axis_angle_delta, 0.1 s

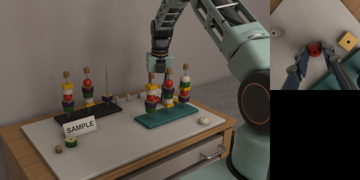R 645 -196 39, 10 -5 -99, -45 -89 0, 32. Base. Camera -242 476 517, 78 -50 -37, -54 -84 0

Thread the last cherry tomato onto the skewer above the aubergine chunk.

position: 0.1 0.0 0.0; rotation: 0.01 0.01 1.00 0.4; gripper: 2.9
base: 0.0 0.0 0.0
